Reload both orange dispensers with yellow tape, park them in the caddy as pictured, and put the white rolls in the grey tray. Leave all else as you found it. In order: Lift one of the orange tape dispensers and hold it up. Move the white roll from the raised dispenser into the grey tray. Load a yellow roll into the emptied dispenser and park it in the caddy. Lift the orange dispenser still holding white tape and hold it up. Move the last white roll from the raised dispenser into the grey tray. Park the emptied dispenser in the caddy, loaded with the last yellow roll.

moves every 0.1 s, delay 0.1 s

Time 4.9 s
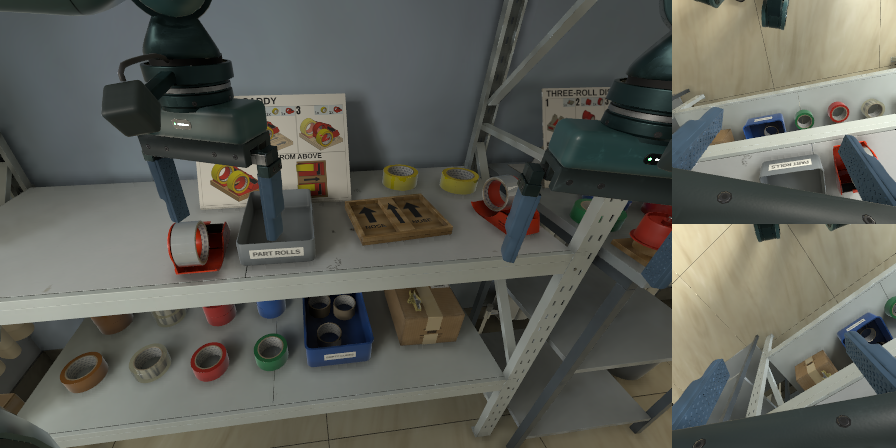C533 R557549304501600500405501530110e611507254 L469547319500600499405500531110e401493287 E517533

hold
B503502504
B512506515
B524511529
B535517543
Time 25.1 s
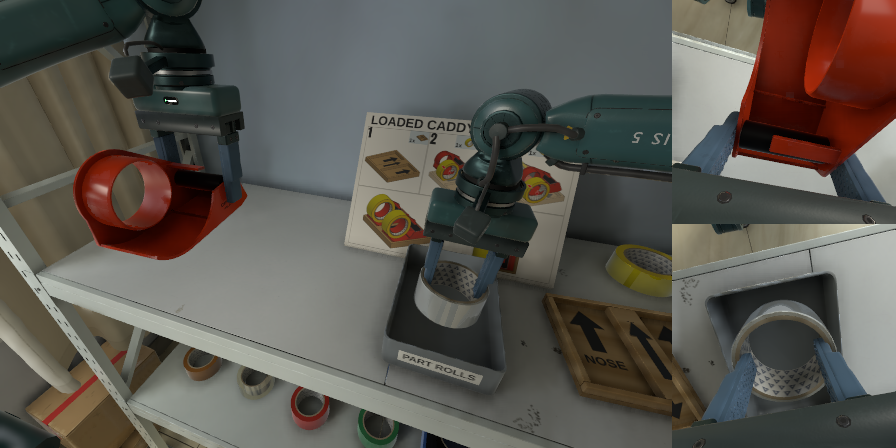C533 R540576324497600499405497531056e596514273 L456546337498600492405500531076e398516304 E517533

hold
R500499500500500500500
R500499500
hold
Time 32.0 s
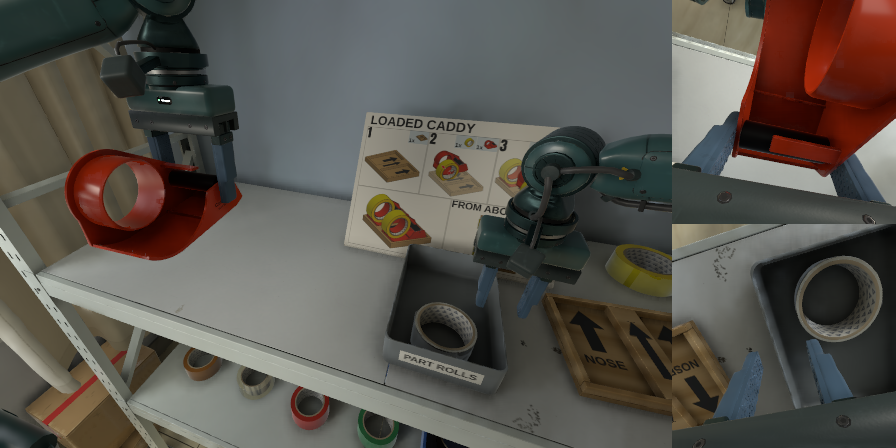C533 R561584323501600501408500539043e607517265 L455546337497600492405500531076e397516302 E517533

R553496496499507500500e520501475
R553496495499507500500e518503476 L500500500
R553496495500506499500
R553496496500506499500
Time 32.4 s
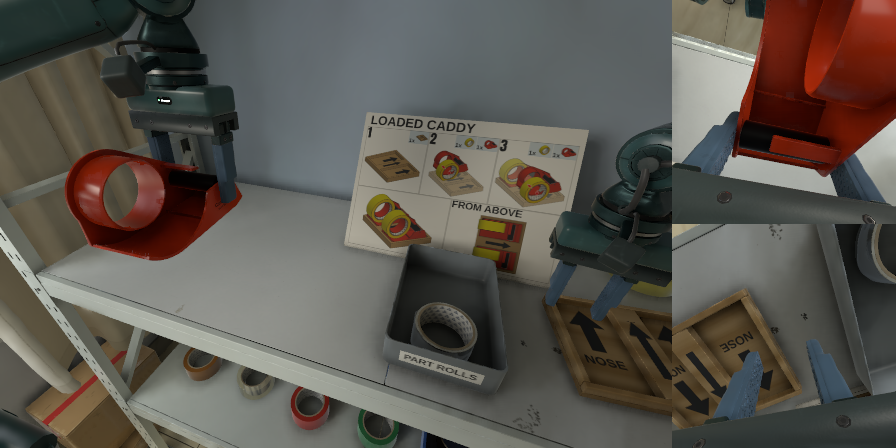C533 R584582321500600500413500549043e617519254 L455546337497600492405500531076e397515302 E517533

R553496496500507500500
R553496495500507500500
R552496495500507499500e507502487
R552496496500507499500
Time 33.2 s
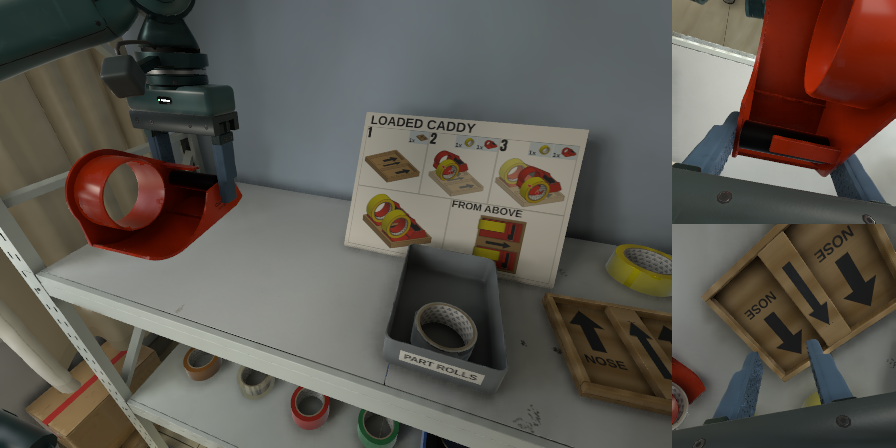C533 R631578316499600500425499566043e625524242 L455546337497600492405500531076e397515302 E517533

R547496496500506500500
R540497497500505500500
R528498498500503499500
R516499499500502499500
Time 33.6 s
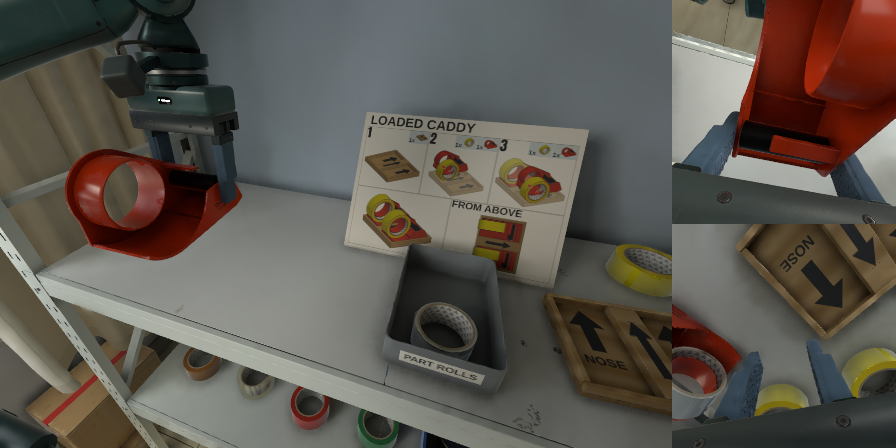C533 R652576314499600500431499572043e624526246 L455546337497600492405500531076e397515302 E517533

R507499500
hold
hold
hold
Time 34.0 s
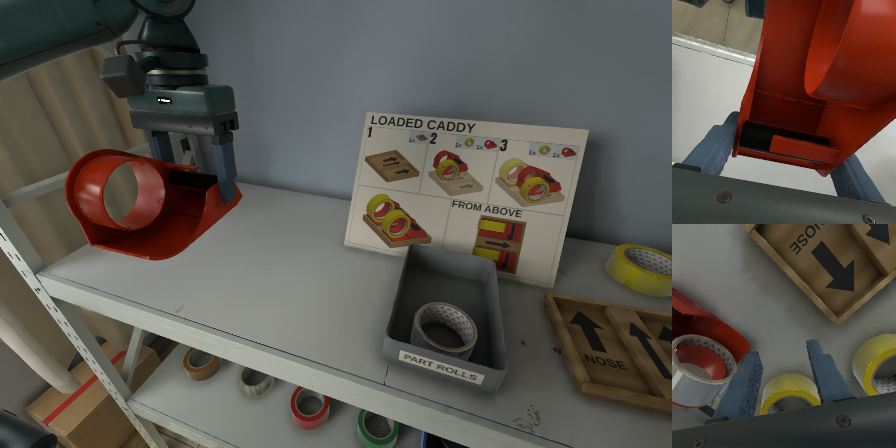C533 R656576314500600500432500574043e623526247 L455546337497600492405500531076e397515302 E517533

hold
hold
B499497504
B498492510
B497487516
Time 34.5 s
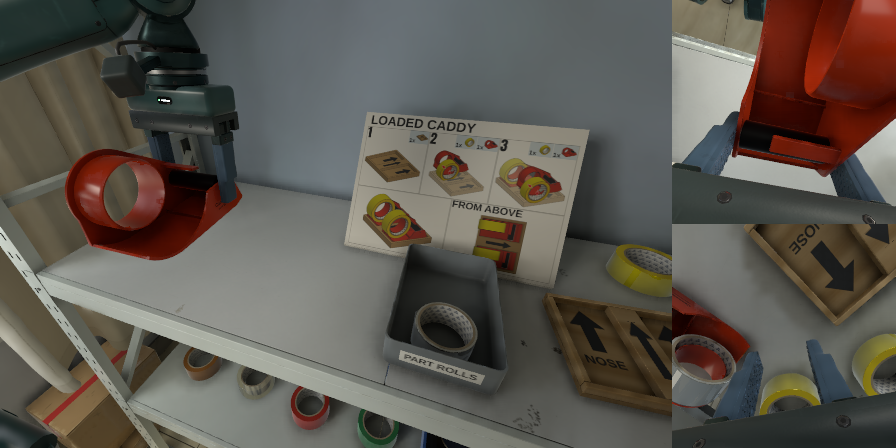C533 R656576314500600500432500574043e623526247 L455546337497600492405500531076e397515302 E517533

B496482520
B494478525
B494474530
B493471535
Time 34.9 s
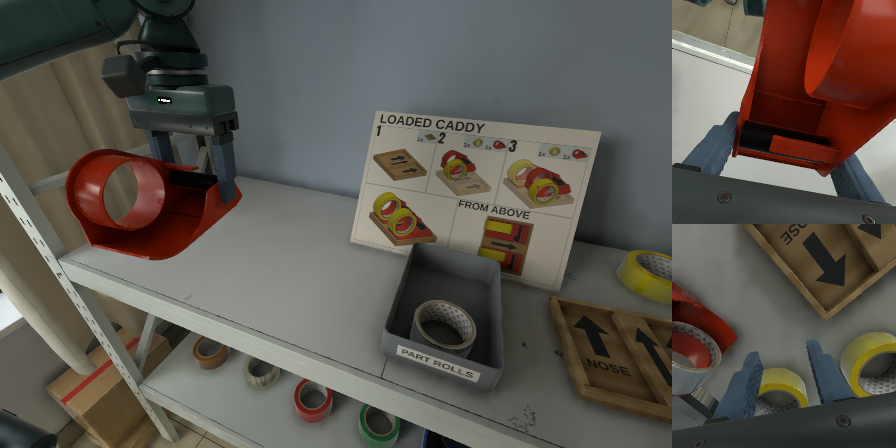C533 R656576314500600500432500574043e623526247 L455546337497600492405500531076e397515302 E517533

B493468538
B492466540
B492464542
B492463543
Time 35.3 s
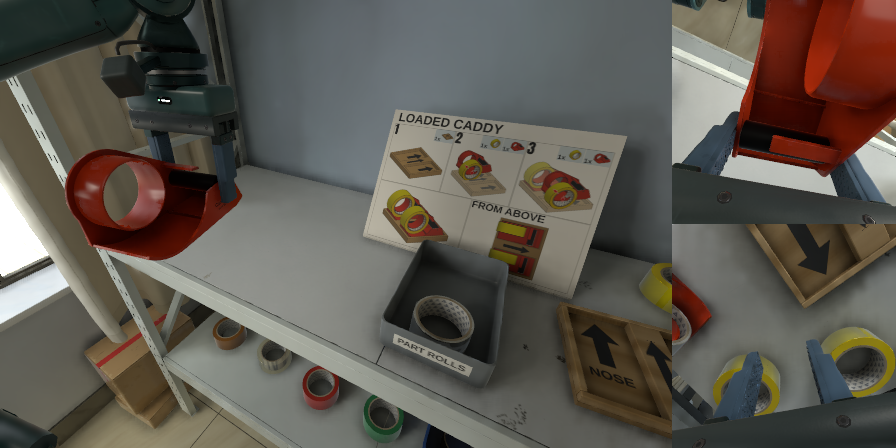C533 R656576314500600500432500574043e623526247 L455546337497600492405500531076e397515302 E517533

B492464543
B492464542
B492465541
B493467539
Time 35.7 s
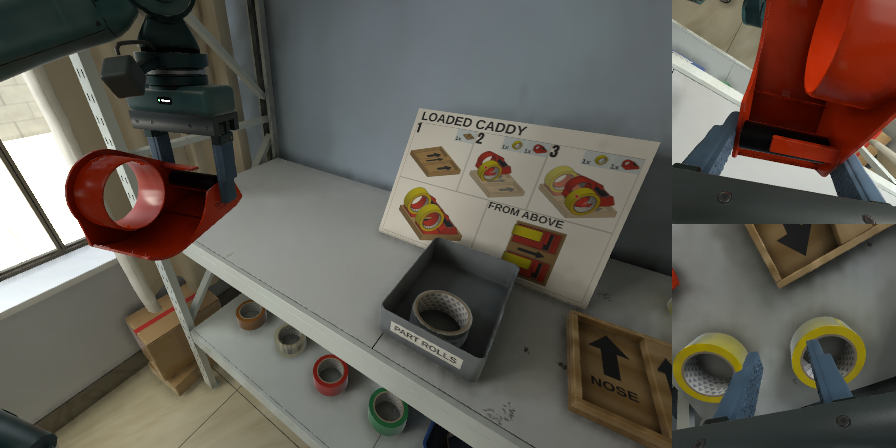C533 R656576314500600500432500574043e624526248 L455546337497600492405500531076e398515300 E517533

B493470536
B494473532
B494477527
B495481523
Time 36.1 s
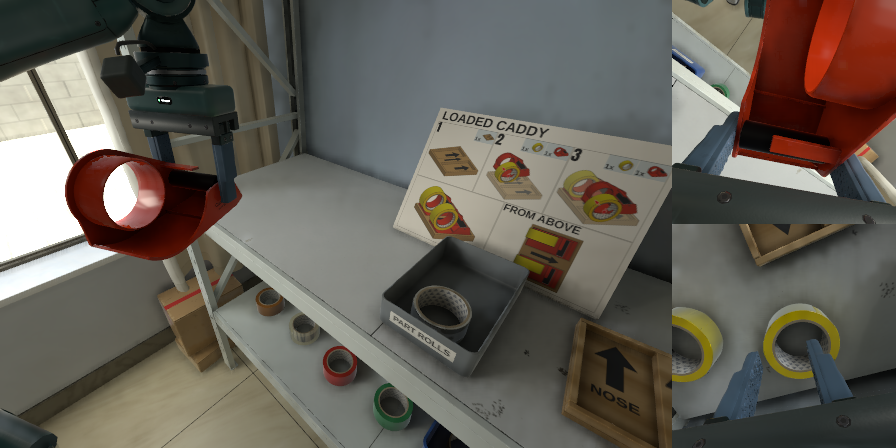C533 R656576314500600500432500574043e623526248 L455546337497600492405500531076e397515302 E517533

B496485518
B498490512
B499495506
hold
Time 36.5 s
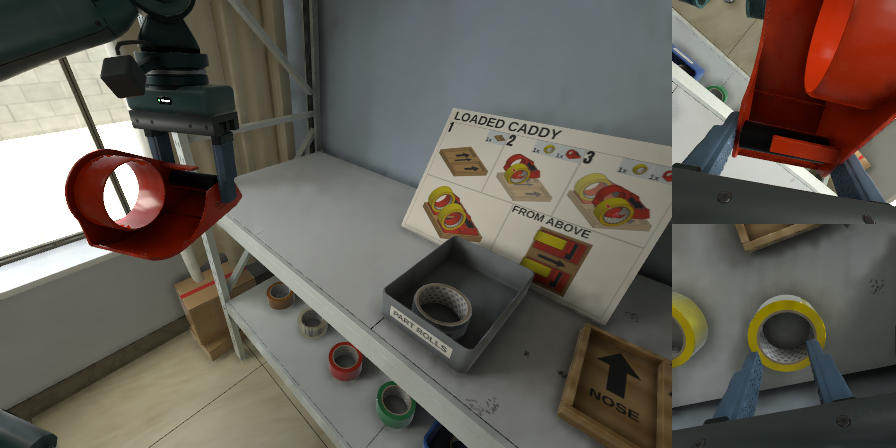C533 R656576314500600500432500574043e623526248 L455546337497600492405500531076e397515303 E517533

hold
hold
hold
E498501
E482506
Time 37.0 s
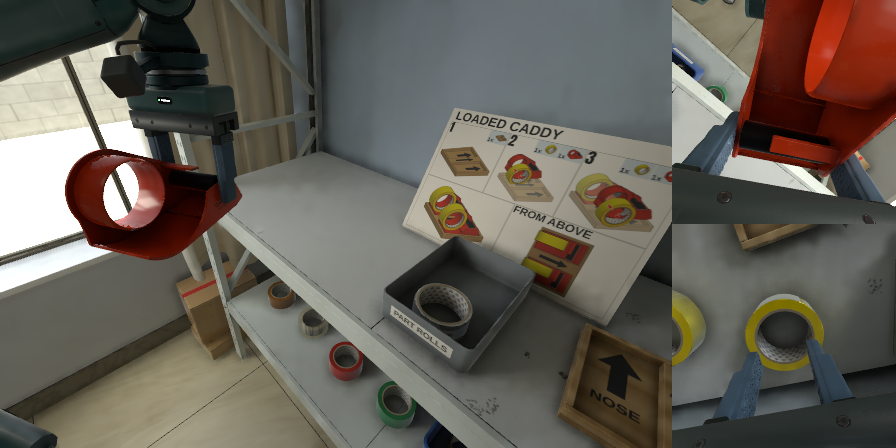C533 R656576314500600500432500574043e623526247 L455546337497600492405500531076e397515302 E517533

E456515
E432524
E425526
E442521
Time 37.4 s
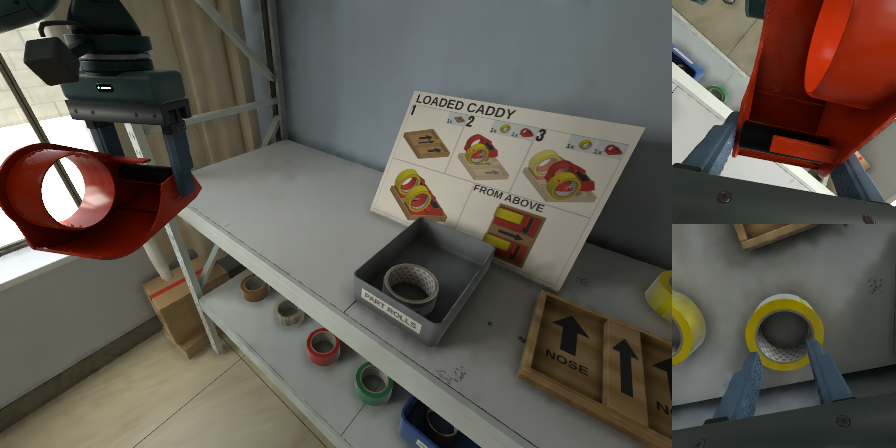C536 R641575337500600500422500563043e619525266 L439545330498600491401500516076e387514287 E509536

hold
hold
hold
hold
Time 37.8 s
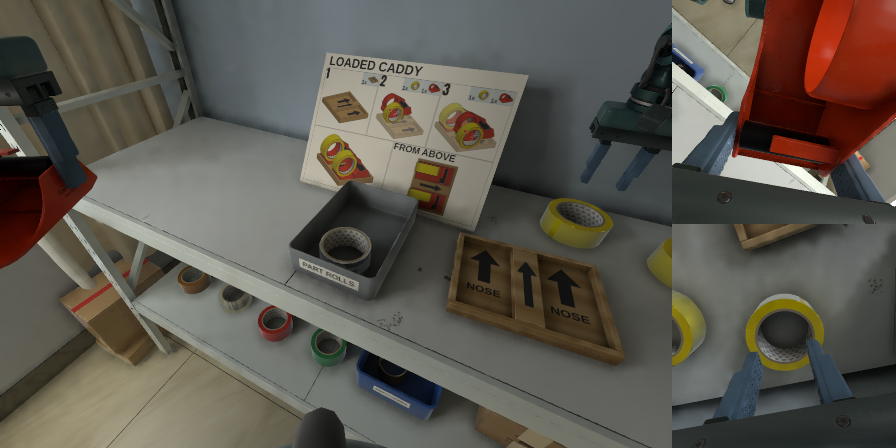C540 R618573363500600500411500547043e609524289 L421543317500600491400500497076e378513265 E498540

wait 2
R500501500
R501506502
R503513504
R505525507
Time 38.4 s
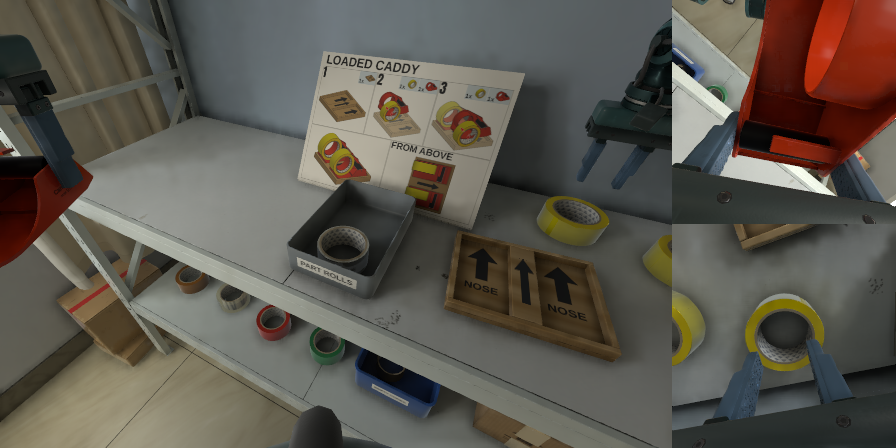C540 R617574365500600500411500546043e608524290 L420543316500600491400500496076e377513264 E497540

R507535508
R505540505
R501538502500500500500
R500529500
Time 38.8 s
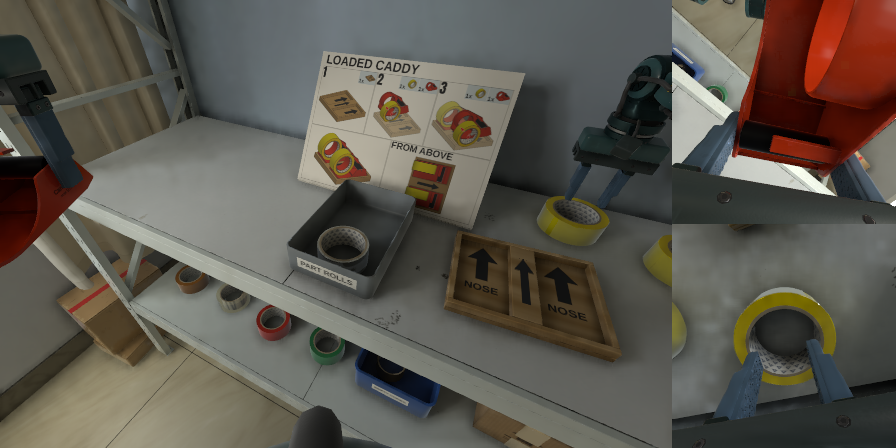C540 R619588367500600500411500546043e606531294 L420543316500600491400500496076e377513264 E497540

R500518500
R500509500
hold
hold
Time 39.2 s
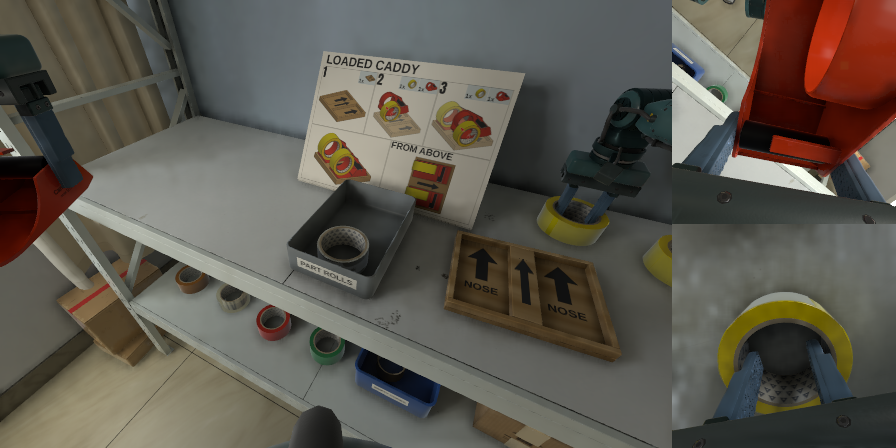C540 R619597367500600500411500546043e606535294 L420543316500600491400500496076e377513264 E497540

hold
R500499499500500500519
R500498499
R501498500
hold
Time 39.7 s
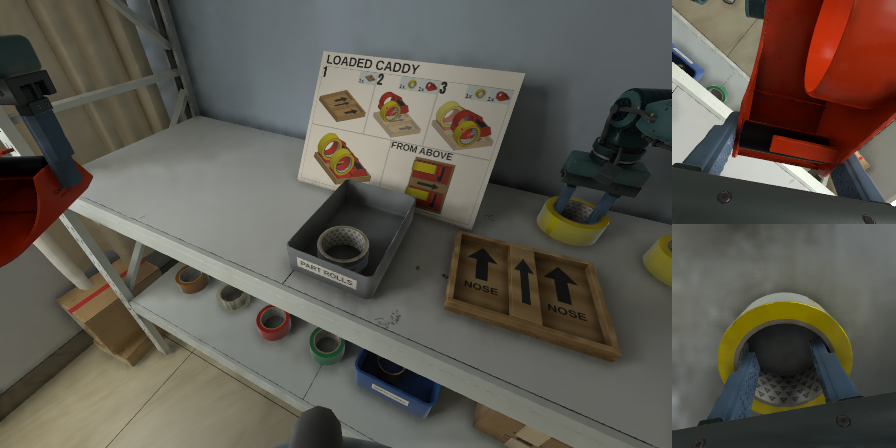C540 R619597367500600500411500546049e606535294 L420543316500600491400500496076e377513264 E497540

hold
R499498500
R499493500
R500486500
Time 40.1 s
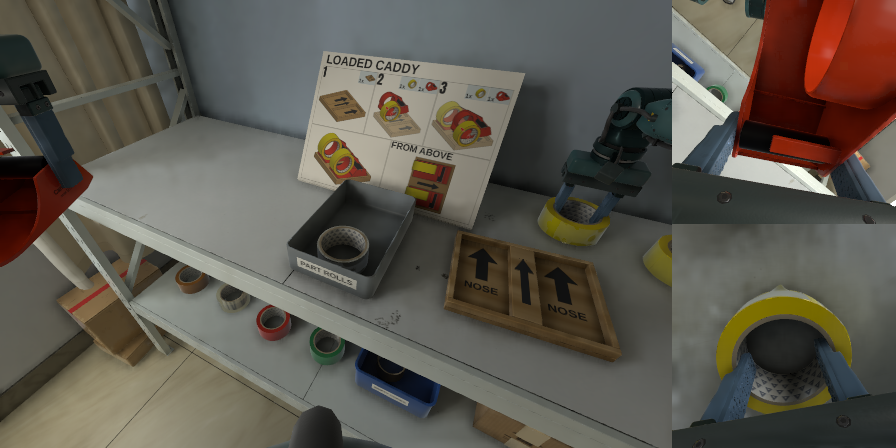C540 R619597367500600500411500546057e606535294 L420543316500600491400500496076e377513264 E497540

R499477498
R497471494
R491474482
R485482469
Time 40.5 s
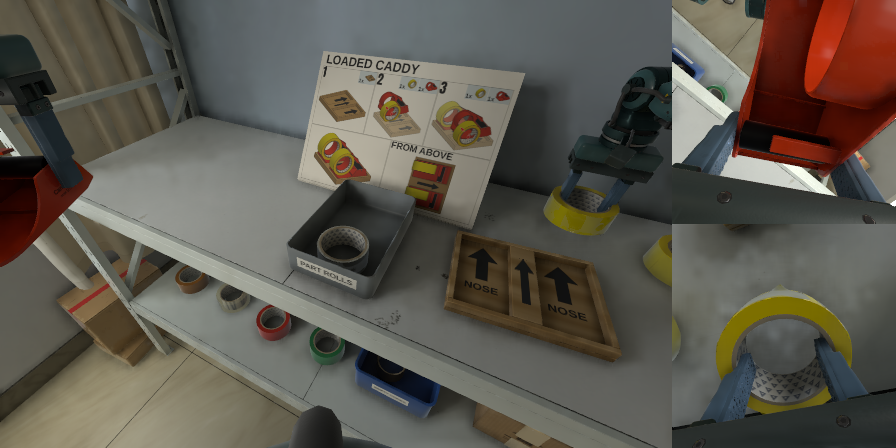C540 R618588366500600500411500546057e608531292 L420543316500600491400500496076e377513264 E497540

R481486461e530489461
R478487459e525491464
R473488461e520497468
R470489466499500501500
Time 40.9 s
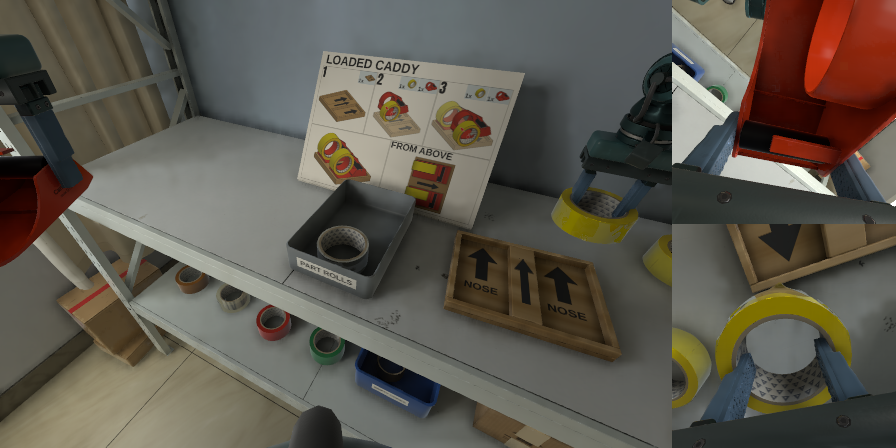C540 R610581351500600500411500546057e620526276 L420543316500600491400500496076e377513264 E497540

R466489474
R461488481
R456488489
R453488495
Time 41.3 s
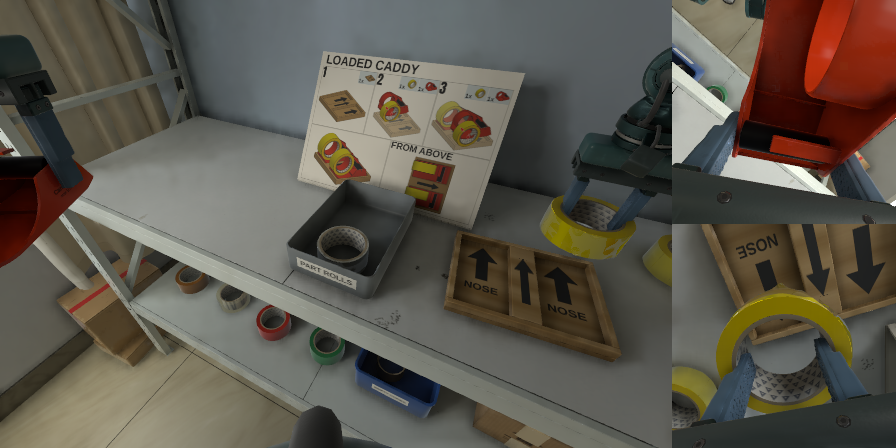C540 R595576339500600500411500546057e624525270 L420543316500600491400500496076e377513264 E497540

R450489499e485486519
R449489501e481482521
R449488501
R450488501
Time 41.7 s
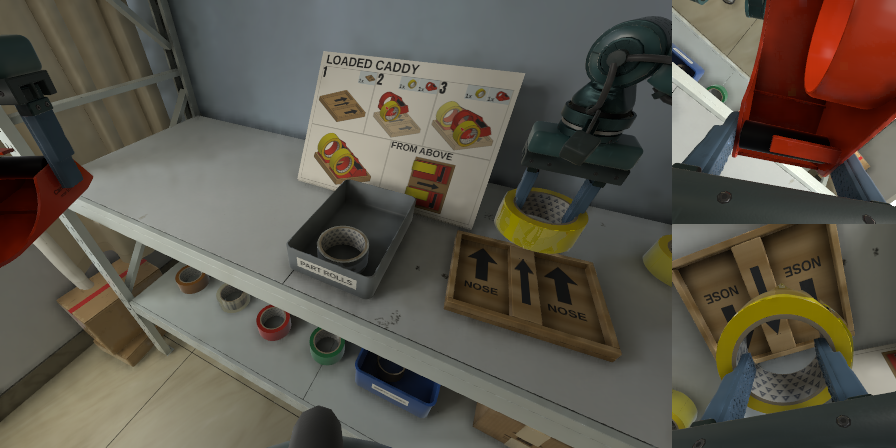C540 R573571338500600500411500546057e617519277 L420543316500600491400500496076e377513264 E497540

R450489501
R450489502
R449488501e469485521
R450488501e468485519
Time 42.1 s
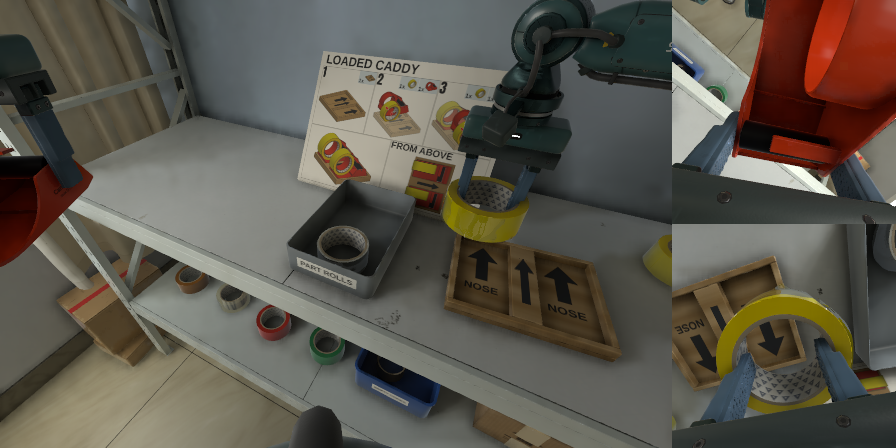C540 R551567338500600500411500546057e606514288 L420543316500600491400500496076e377513264 E497540

R454489501e468487517
R459491501
R471493501
R483496500
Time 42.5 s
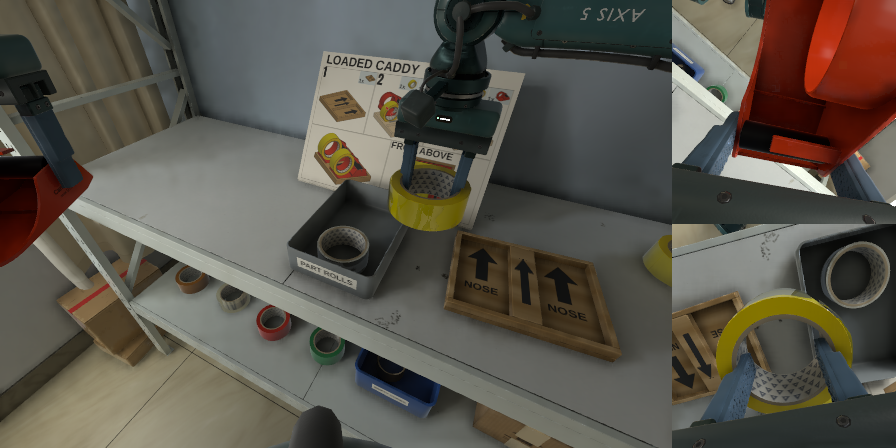C540 R531562339500600500411500546057e592508296 L420543316500600491400500496076e377513264 E497540

R492498500
hold
R500499500
hold
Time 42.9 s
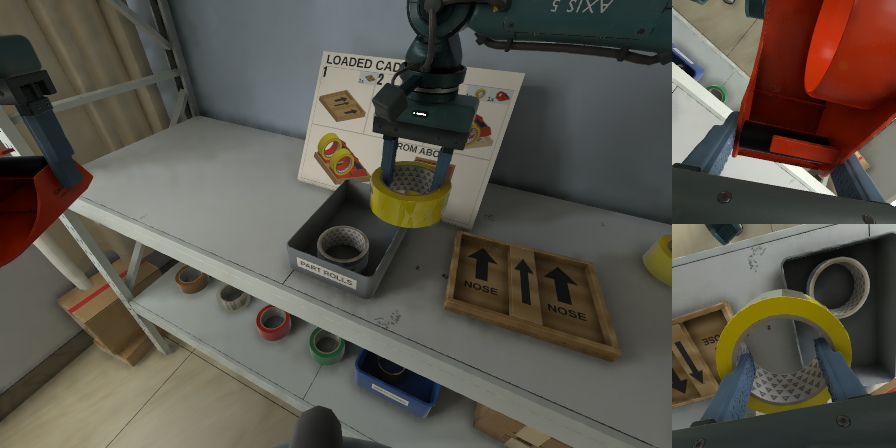C540 R526561339500600500411500546057e588507298 L420543316500600491400500496076e377513264 E497540

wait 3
B500500498
B500501497
B500501495
B500501494
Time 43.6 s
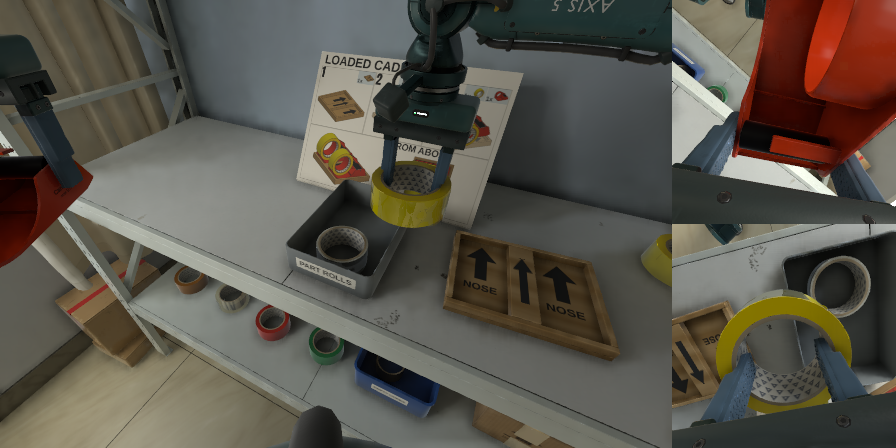C540 R526561339500600500411500546057e588507297 L420543316500600491400500496076e377513264 E497540

B500501493
B500502491
B500502490
B500502489
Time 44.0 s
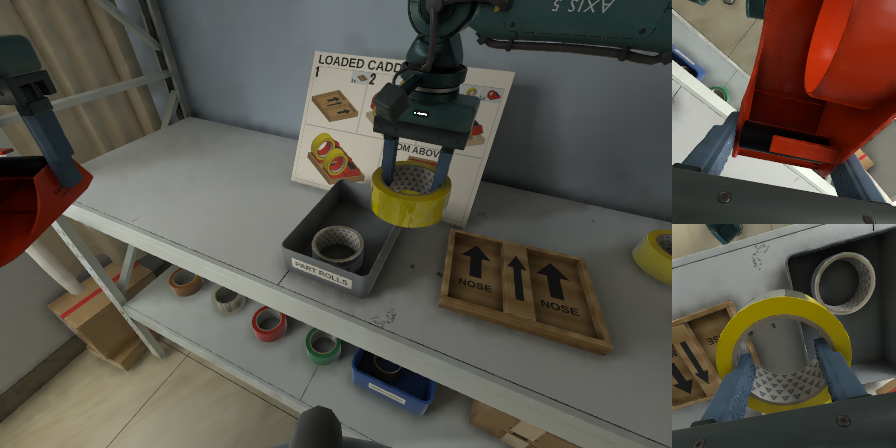C540 R526561339500600500411500546057e588507297 L420543316500600491400500496076e377513264 E497540

B500502488
B501502486
B501503485
B500503485
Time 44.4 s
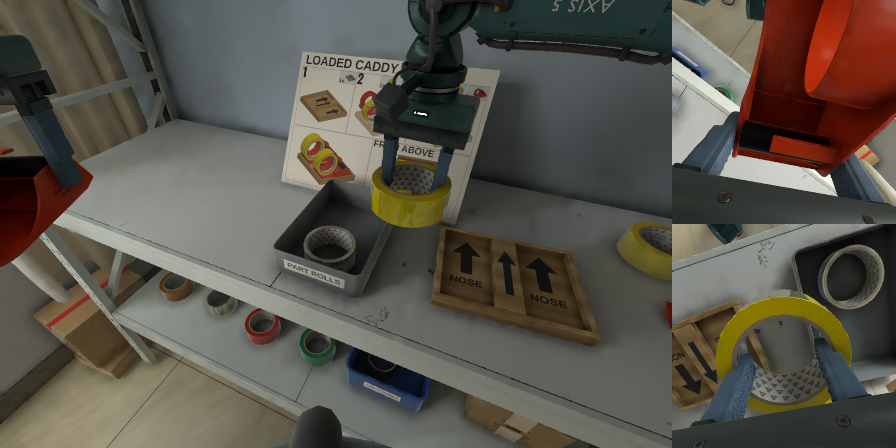C540 R526561339500600500411500546057e588507298 L420543316500600491400500496076e377513264 E497540

B500503485
B500503484
B500503483
B500503483
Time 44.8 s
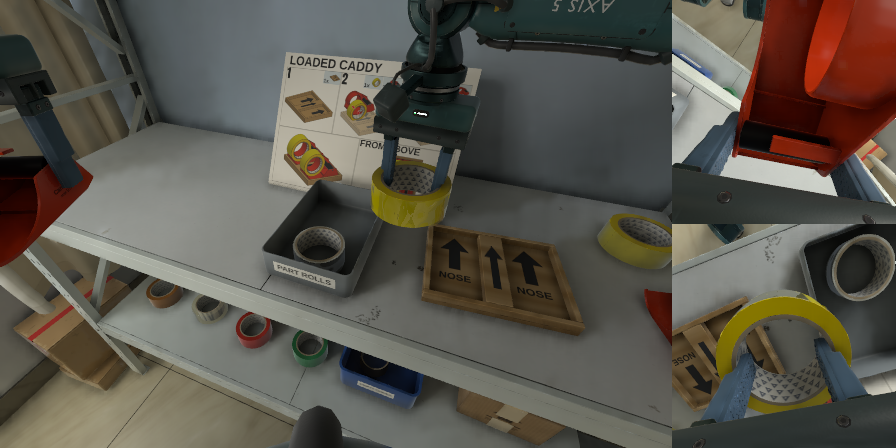C540 R526561339500600500411500546057e588507298 L420543316500600491400500496076e377513264 E497540

B500503483
B500503483
B501503483
B501503483
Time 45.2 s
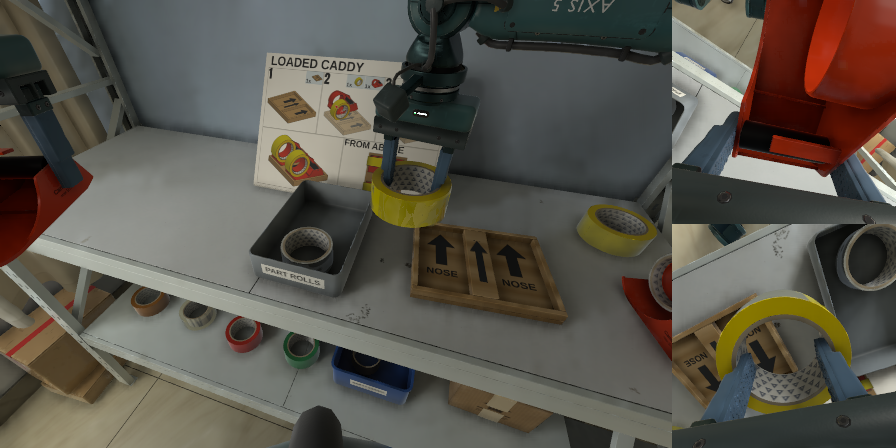C540 R526561339500600500411500546057e589507297 L420543316500600491400500496076e377513265 E497540

B500503483
B500503484
B500502484
B500502485
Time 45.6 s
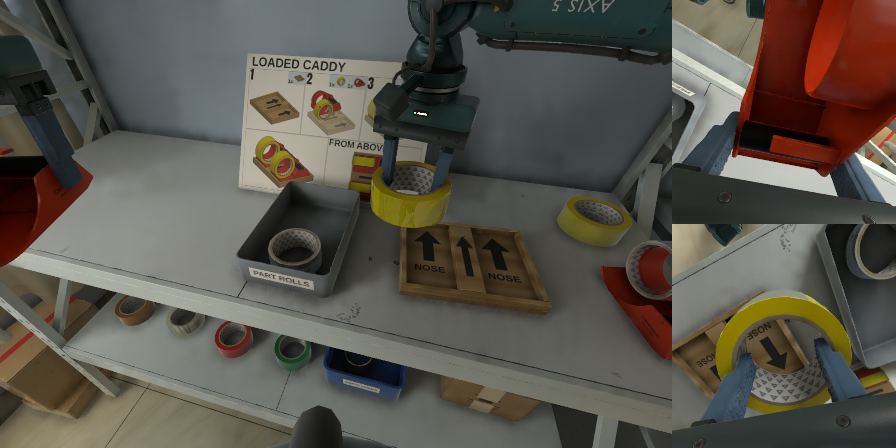C540 R526561339500600500411500546057e588507298 L420543316500600491400500496076e377513264 E497540

B500502486
B500503487
B500502488
B500502490
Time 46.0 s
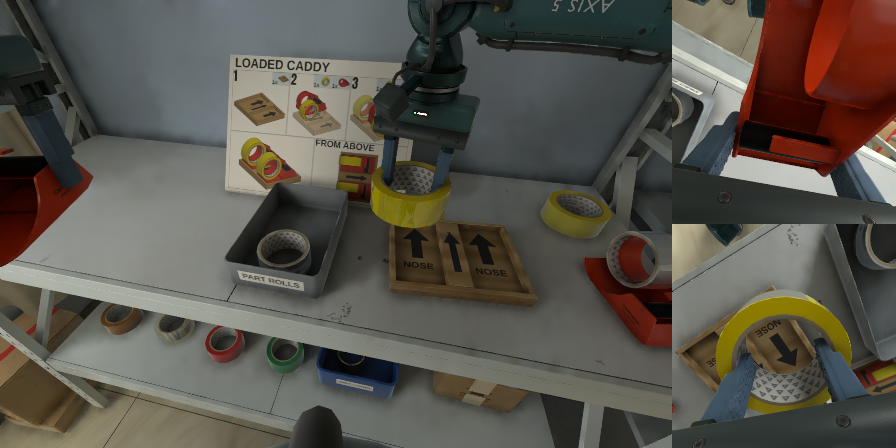C540 R526561339500600500411500546056e588507297 L420543316500600491400500496076e377513264 E497540

B501502491
B501502492
B500501493
B500501494
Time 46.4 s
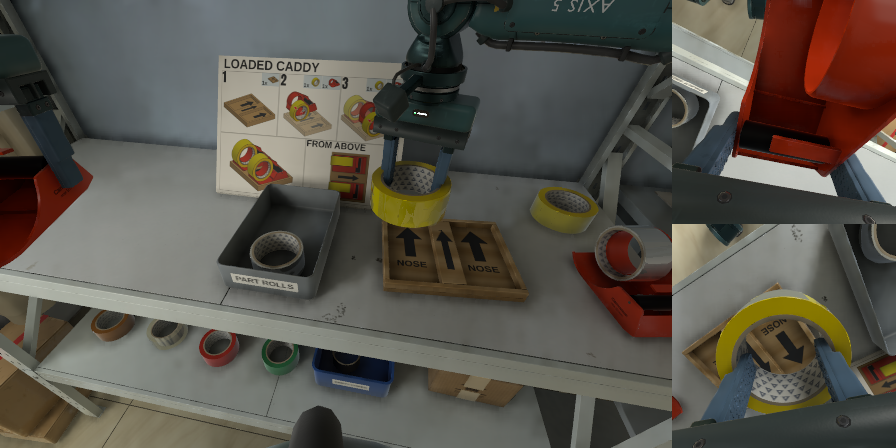C540 R526561339500600500411500546056e588507297 L420543316500600491400500496076e377513264 E497540

B500500496
B500500498
B500500498
B500502493
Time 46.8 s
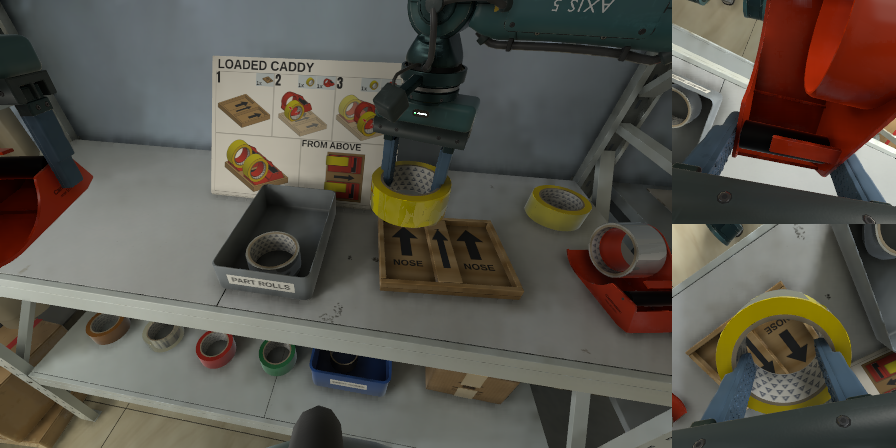C540 R526561339500600500411500546056e588507297 L420543316500600491400500496076e377513264 E497540

B500503482
B500505469
B501508457
B501510446
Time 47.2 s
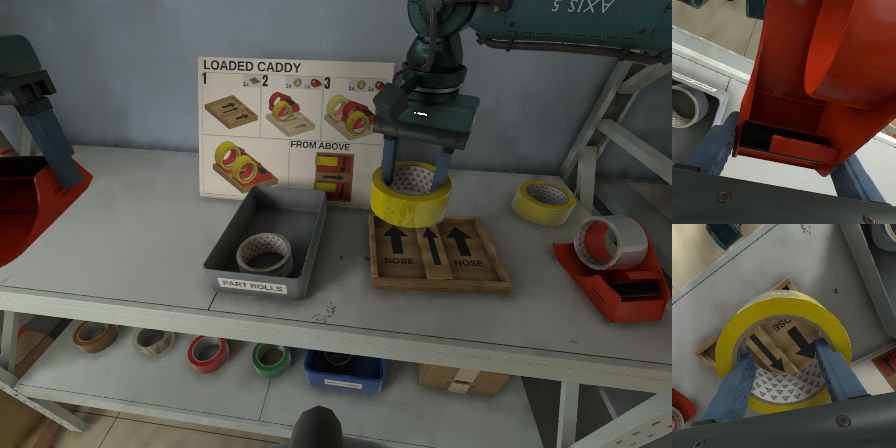C540 R526561339500600500411500546056e588507297 L420543316500600491400500496076e377513264 E497540

B501511438
B502512432
B502513428
B502513426
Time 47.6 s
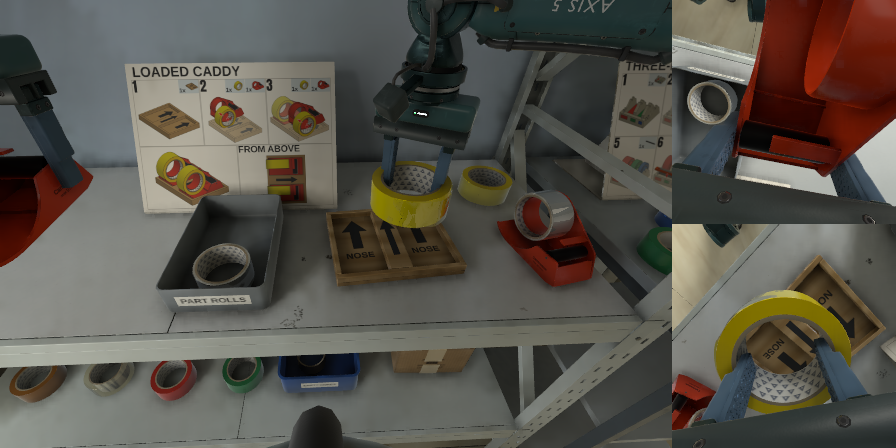C540 R526561339500600500411500546056e588507298 L420543316500600491400500496076e377513264 E497540

B501512427
B501512430
B501511436
B502510443
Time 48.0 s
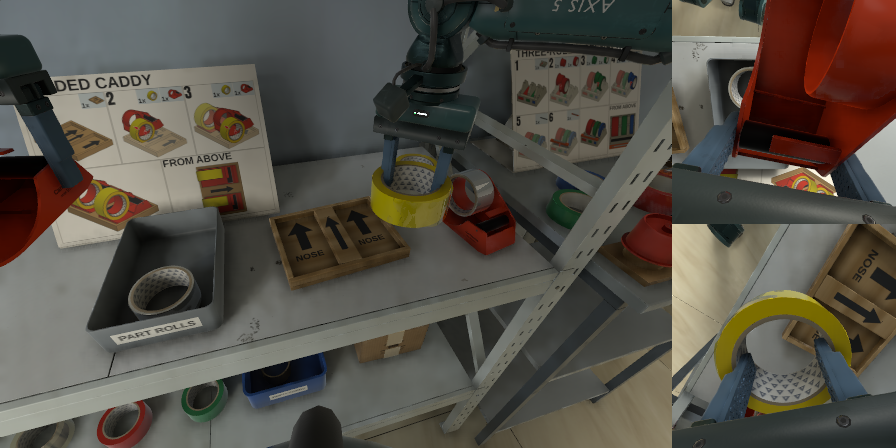C540 R526561339500600500411500546056e590507295 L420543316500600491400500496076e378513267 E497540

B501508453
B501506464
B500504477
B500502489
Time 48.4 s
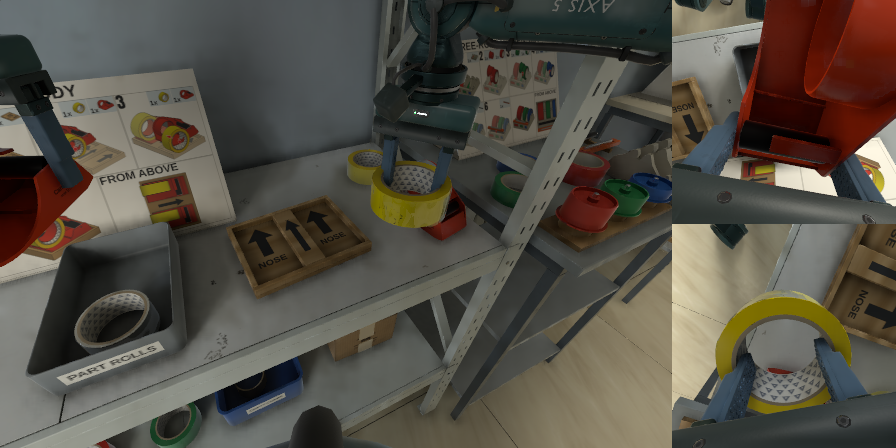C540 R526561339500600500411500546056e588507297 L420543316500600491400500496076e377513264 E497540

hold
hold
hold
hold
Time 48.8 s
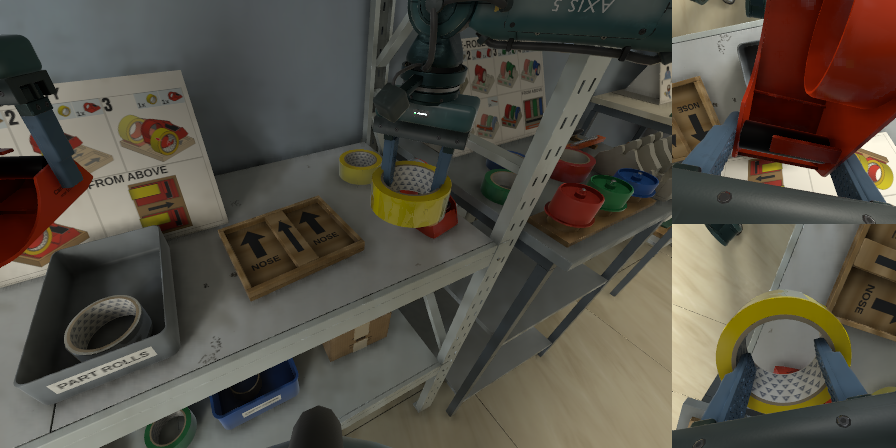C540 R526561339500600500411500546056e588507297 L420543316500600491400500496076e377513264 E497540

R500500500
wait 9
R497497499500500504500 L504500502
R494494497500500510500 L508500504
R490491494501499519500 L515499508
